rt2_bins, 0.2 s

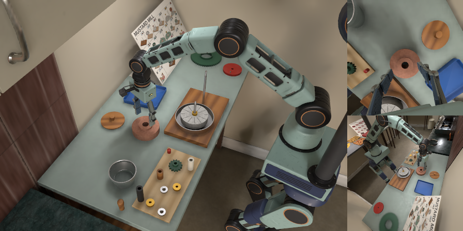R 618 146 93, 1 0 -100, 97 -26 1, 80. Base. Camera 12 888 1070, 37 -59 -72, -85 -53 0

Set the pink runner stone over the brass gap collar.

0 128 127 122 128 128 128 107 128 128 128
